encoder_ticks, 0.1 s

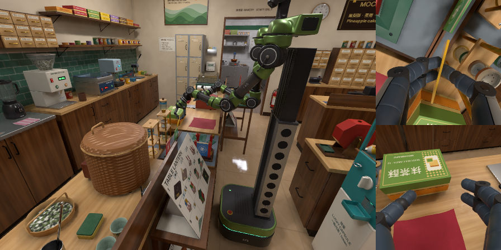R joints 24 -8 118 48 -72 52, 571 -338 1139, 82 -24 -53, -20 -97 14, 65, tips 0 -42 145, 12 41 146, -12 41 146. L joints -31 29 70 140 73 58, 652 -22 1054, 10 6 -99, 90 42 12, 0, tips 0 10 143, 12 -3 144, -12 -6 145. Torso joints 818. Base. Camera 298 1261 1611, 20 -88 -42, -97 -22 1
2323,1958,3393,2595,1225,2640,65,0,-42,145,12,41,146,-12,41,146,1700,2381,2843,3646,2878,2710,0,0,10,143,12,-3,144,-12,-6,145,818,0,0,2048

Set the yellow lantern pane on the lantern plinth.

2323,1959,3392,2595,1226,2640,66,0,-42,145,12,41,146,-12,41,146,1718,2271,3113,3669,2906,2639,1,0,-9,133,12,11,137,-12,8,138,818,0,0,2048
